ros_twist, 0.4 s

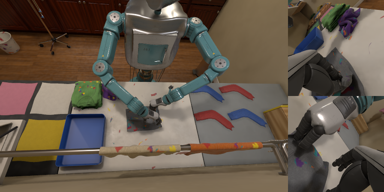R 589 -9 84, 24 2 -97, 4 100 3, 68, tips 13 6 126, 24 89 129, 2 89 128. L 478 19 56, 4 -1 -100, -12 99 -1, 0, tips 15 -39 124, 22 -49 125, 3 -47 125. Base. Camera 812 -132 905, -45 9 -89, 2 100 9

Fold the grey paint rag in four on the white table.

right_twist: {linear: {x: 0.019, y: -0.075, z: -0.026}, angular: {x: -0.04, y: 0.04, z: -0.04}}
right_gripper: {position: 0.093}
right_thumb: {thumb_x: 0.001, thumb_y: 0.003, thumb_z: 0.001}
right_index: {index_x: -0.004, index_y: 0.011, index_z: -0.002}
right_middle: {middle_x: 0.003, middle_y: 0.004, middle_z: -0.003}
left_twist: {linear: {x: -0.007, y: 0.040, z: -0.084}, angular: {x: 0.00, y: 0.00, z: 0.00}}
left_gripper: {position: 0.000}
left_thumb: {thumb_x: 0.000, thumb_y: 0.000, thumb_z: 0.000}
left_index: {index_x: 0.000, index_y: 0.000, index_z: 0.000}
left_middle: {middle_x: 0.000, middle_y: 0.000, middle_z: 0.000}
cmd_vel: {linear: {x: 0.000, y: 0.000}, angular: {z: 0.000}}
